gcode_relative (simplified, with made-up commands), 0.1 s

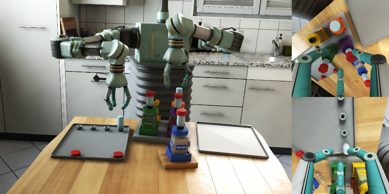R 395 -283 132, 0 -1 -100, -65 76 -1, 43, tips 0 -29 147, 25 15 147, -25 15 146. L 451 -50 244, 1 0 -100, 27 96 0, 69, tips 0 43 147, 37 -21 146, -37 -21 146. Base. Camera 1587 -380 525, -94 18 -28, 18 98 4

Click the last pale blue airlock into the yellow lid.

T1 G91 G1 X-3.1 Y3.6 Z-4.8 A0.0 B0.0 C0.0 S42.2
T2 G91 G1 X-0.9 Y24.0 Z-1.3 A0.0 B0.0 C0.0 S70.1
